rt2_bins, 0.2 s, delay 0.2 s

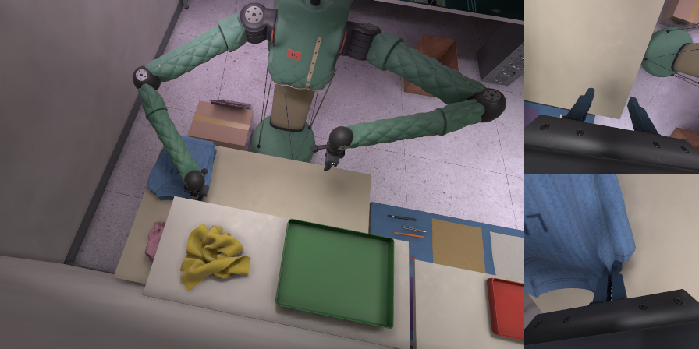R 775 -397 63, 1 -11 -99, 0 99 -11, 4. L 592 183 322, 0 0 -100, -100 -2 0, 60. Camera 1159 -45 1434, -38 -3 -93, -18 98 4

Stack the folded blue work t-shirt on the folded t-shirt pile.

0 128 129 130 128 128 128 255 128 128 128 128 128 128 115
